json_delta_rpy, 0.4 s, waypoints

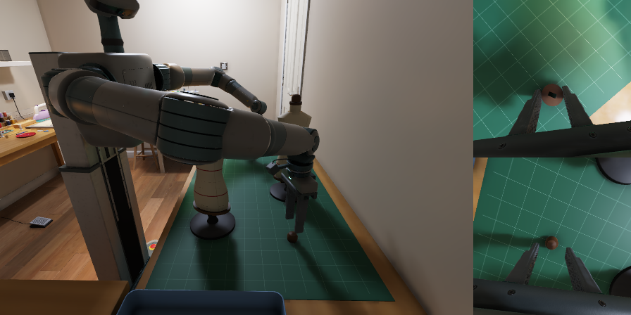R 654 -195 68, 0 -1 -100, -34 94 -1, 54. L 480 402 35, -13 -27 -96, -89 45 0, 42. Base. Camera 563 -780 528, -13 91 -40, 99 13 -2

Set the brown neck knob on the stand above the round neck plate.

{"right": {"position": {"x": -0.2, "y": -0.3, "z": 0.1}}, "left": {"position": {"x": -16.2, "y": -123.6, "z": 115.2}, "rotation": {"roll": 0.3, "pitch": -0.3, "yaw": 6.1}, "grip": 0.25}}
